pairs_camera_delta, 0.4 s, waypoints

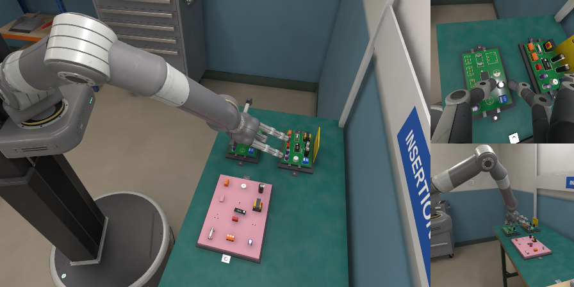R 138 -23 1026, 42 22 88, 83 30 -48, 23, tips 0 -24 176, 30 122 159, 0 22 179, -30 124 157. Camera 811, -4 -69 -73

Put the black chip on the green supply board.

position x=-1 y=-16 z=-17 rotation rx=+0.0 ry=-0.1 rz=+0.0 thumb thumb_x=+0 thumb_y=+0 thumb_z=+0 index index_x=+0 index_y=+4 index_z=-4 middle middle_x=+0 middle_y=-1 middle_z=+0 ring ring_x=+0 ring_y=+0 ring_z=+0
